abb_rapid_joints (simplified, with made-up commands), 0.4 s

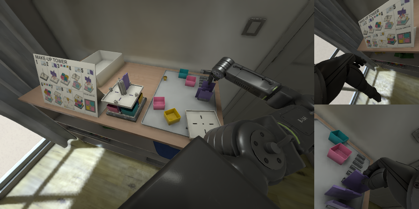R joints 110 113 -109 109 45 -71 65, 336 -644 113, 4 -8 -100, 46 -88 9, 0, tips 13 35 104, 20 44 106, 5 45 105, -8 34 53, -18 33 47. L joints -24 127 29 118 89 -50 57, 503 263 248, 0 0 -100, -100 0 0, 81, tips 13 10 103, 18 -89 104, 3 -90 105, -11 -90 102, -24 -88 86. Torso joints 699. Base. Head -38 49. Camera 113 -49 526, 52 -40 -75, -61 -79 0
T_ROB_R: MoveAbsJ [110.0,113.3,-109.5,108.7,44.7,-71.1,64.9], v10, fine, tool0;
T_ROB_R: g_MoveTo 0.0;
T_ROB_R: Set_thumb [12.6,34.6,103.6];
T_ROB_R: Set_index [19.9,44.1,105.5];
T_ROB_R: Set_middle [5.3,44.9,104.9];
T_ROB_R: Set_ring [-8.4,33.7,52.8];
T_ROB_R: Set_little [-17.8,33.3,47.2];
T_ROB_L: MoveAbsJ [-24.4,127.3,29.3,118.1,88.7,-49.6,56.7], v10, fine, tool0;
T_ROB_L: g_MoveTo 80.6;
T_ROB_L: Set_thumb [12.7,10.3,103.3];
T_ROB_L: Set_index [17.8,-89.0,104.3];
T_ROB_L: Set_middle [3.3,-89.5,105.3];
T_ROB_L: Set_ring [-10.6,-90.1,102.1];
T_ROB_L: Set_little [-23.7,-87.9,85.7];
Set_torso [699.1];
Set_base [0.0,0.0,0.0];
Set_head [-37.9,48.9];

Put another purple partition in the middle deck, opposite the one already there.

T_ROB_R: MoveAbsJ [108.6,106.9,-103.1,108.5,52.1,-68.1,55.4], v200, fine, tool0;
T_ROB_R: Set_thumb [20.3,76.2,72.3];
T_ROB_R: Set_index [12.7,20.1,91.7];
T_ROB_R: Set_middle [3.1,23.6,89.8];
T_ROB_R: Set_ring [-8.3,33.6,49.6];
T_ROB_R: Set_little [-17.3,33.3,44.2];
T_ROB_L: MoveAbsJ [-24.5,127.3,29.2,118.1,88.6,-49.5,56.7], v10, fine, tool0;
Set_base [0.0,0.1,0.0];
Set_head [-37.8,48.9];
